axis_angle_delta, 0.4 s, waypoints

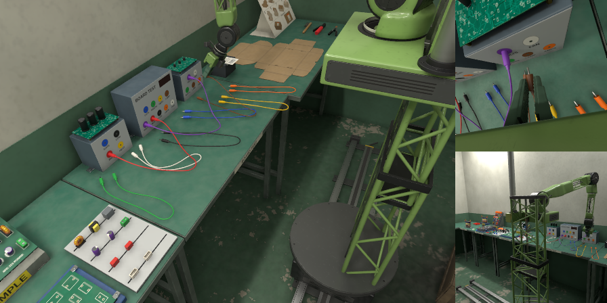R 806 -170 102, 50 17 -85, 0 -98 -20, 12. Base. Camera 37 951 790, 39 -65 -65, -88 -48 -5

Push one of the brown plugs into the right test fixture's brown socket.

position: 1.7 0.6 -2.7; rotation: -0.82 -0.58 0.02 0.2; gripper: 0.0
base: 0.0 0.0 0.0
